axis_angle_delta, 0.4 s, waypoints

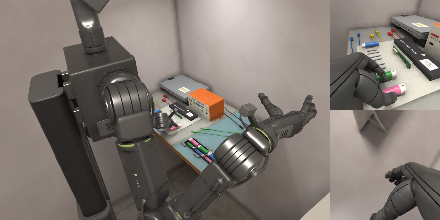R 394 -367 502, 61 78 13, 79 -60 -9, 81, tips 13 -10 103, 18 89 104, 3 90 105, -11 90 102, -24 88 86. L 368 299 41, 63 12 -77, 18 -98 0, 17, tips 13 -19 104, 13 -60 105, 6 -37 62, -8 -34 55, -18 -32 50. Base. Camera -10 -726 805, 27 81 -52, 92 -38 -12

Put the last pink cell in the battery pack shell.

right position: 0.0 0.0 0.0; rotation: -0.65 -0.69 0.31 0.1
left position: 0.4 0.0 -2.0; rotation: 0.08 0.08 0.99 0.5; gripper: 1.7; thumb: 0.0 0.0 0.0; index: 0.0 0.0 0.0; middle: 0.0 0.0 -0.1; ring: 0.0 0.0 0.0; little: 0.0 0.0 0.0
base: 0.0 0.0 0.0
